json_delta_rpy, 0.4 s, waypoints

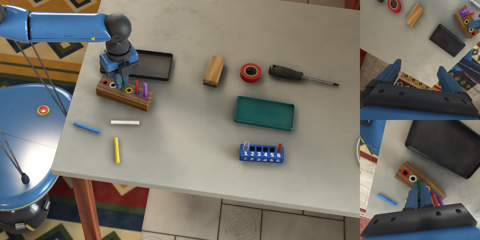R 501 -46 65, 0 0 -100, 69 73 0, 9. L 601 215 271, 2 0 -100, -84 -54 -1, 94. Camera 913 -1014 1424, -13 54 -83, 96 29 4

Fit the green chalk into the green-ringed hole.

{"right": {"position": {"x": 0.1, "y": -0.1, "z": -10.0}, "rotation": {"roll": 0.0, "pitch": -0.1, "yaw": -0.2}, "grip": 0.06}, "left": {"position": {"x": -0.2, "y": 0.0, "z": -0.2}}}
